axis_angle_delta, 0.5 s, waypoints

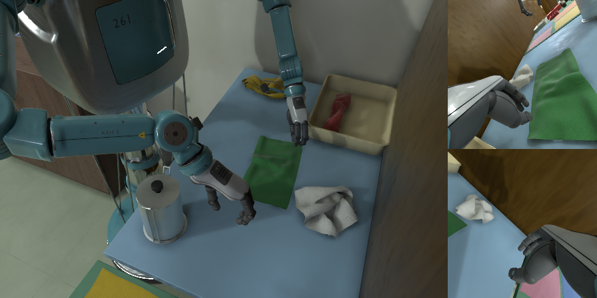R 531 -160 993, 0 0 -100, 97 25 0, 41, tips 15 19 124, 21 75 125, 4 75 125. L 463 261 850, 17 -12 -98, -77 60 -21, 11, tips 15 -33 124, 21 -60 125, 4 -60 125. Base. Camera 791 -495 1582, -45 55 -70, 77 63 0

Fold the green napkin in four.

right position: 0.0 0.0 0.0; gripper: 4.1; thumb: 0.0 0.1 0.0; index: 0.0 -0.1 0.0; middle: 0.0 -0.1 0.0
left position: -2.8 -5.3 2.8; rotation: 0.24 0.25 -0.94 20.4; gripper: 2.9; thumb: 0.0 0.9 0.0; index: 0.0 -0.9 0.0; middle: 0.0 -1.0 0.0
base: 0.0 0.0 0.0
